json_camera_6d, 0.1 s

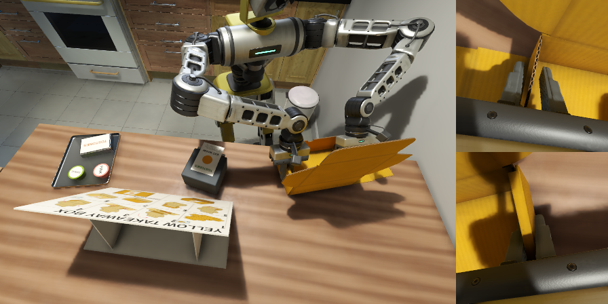R 195 81 686, 6 81 59, -98 15 -10, 9. L 424 60 690, 10 95 31, -99 13 -9, 22. Base. Camera 660, 1 -53 -85
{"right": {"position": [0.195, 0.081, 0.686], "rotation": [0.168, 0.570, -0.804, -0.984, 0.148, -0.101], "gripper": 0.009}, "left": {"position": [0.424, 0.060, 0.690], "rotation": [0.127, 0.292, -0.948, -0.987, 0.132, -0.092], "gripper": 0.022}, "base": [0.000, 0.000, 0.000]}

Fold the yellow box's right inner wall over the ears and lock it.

{"right": {"position": [0.191, 0.086, 0.684], "rotation": [0.180, 0.571, -0.801, -0.981, 0.159, -0.107], "gripper": 0.000}, "left": {"position": [0.423, 0.045, 0.660], "rotation": [0.134, 0.260, -0.956, -0.985, 0.144, -0.099], "gripper": 0.025}, "base": [0.000, 0.000, 0.000]}
